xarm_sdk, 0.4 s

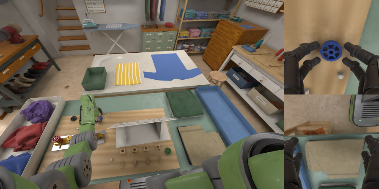R 106 -496 186, 0 0 -100, 0 100 0, 126, tips 18 -74 147, 18 74 147, -18 74 147, -18 -74 147. L 575 320 31, 0 0 -100, 100 7 0, 48, tips 18 32 146, 18 -32 146, -18 -32 146, -18 32 146. Base. Camera 110 -8 850, 64 -7 -76, -10 -99 0
right.set_servo_cartesian([105.9, -496.1, 185.8, 180.0, -0.1, 180.0])
right.set_gripper_position(850)
right.move_thumb(18.4, -73.8, 146.7)
right.move_index(18.4, 73.7, 146.7)
right.move_middle(-18.4, 73.7, 146.7)
right.move_ring(-18.4, -73.7, 146.7)
left.set_servo_cartesian([574.6, 320.1, 30.9, -179.9, -0.1, 94.0])
left.set_gripper_position(320)
left.move_thumb(18.1, 31.9, 146.2)
left.move_index(18.4, -31.6, 146.3)
left.move_middle(-18.4, -31.7, 146.3)
left.move_ring(-18.4, 31.9, 146.4)
base.move(0.0, 0.0, 0.0)

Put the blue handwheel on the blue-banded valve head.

right.set_servo_cartesian([105.8, -496.2, 185.8, 179.9, -0.1, 180.0])
right.move_index(18.4, 73.6, 146.7)
right.move_middle(-18.4, 73.6, 146.7)
right.move_ring(-18.4, -73.6, 146.7)
left.set_servo_cartesian([574.0, 319.7, 24.2, -180.1, 0.0, 94.0])
left.set_gripper_position(322)
left.move_thumb(18.1, 32.0, 146.2)
left.move_index(18.4, -31.8, 146.3)
left.move_middle(-18.4, -31.8, 146.2)
left.move_ring(-18.4, 32.5, 146.4)
